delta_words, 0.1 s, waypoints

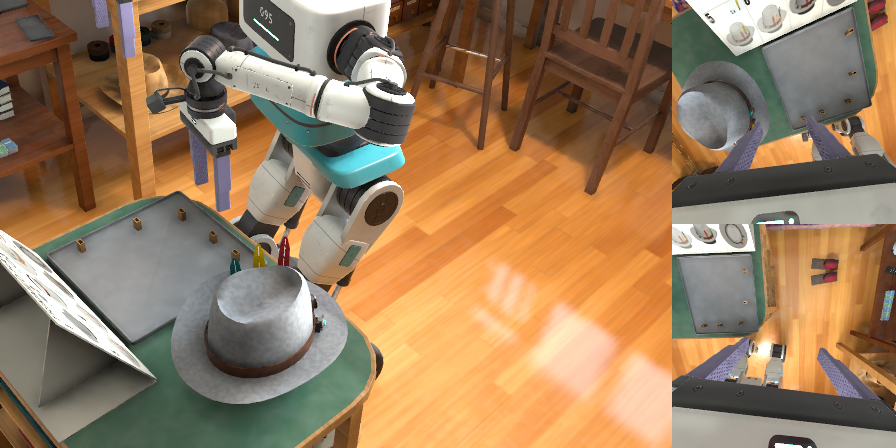R -389 808 1465, 0 100 0, -56 0 83, 128. L -157 911 1116, 3 100 -5, -53 5 85, 80. Base. Camera 1164, 5 66 75, 100 -7 0

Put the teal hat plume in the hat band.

R right 0 L left 2 down 2 tipaway 0 B500500500
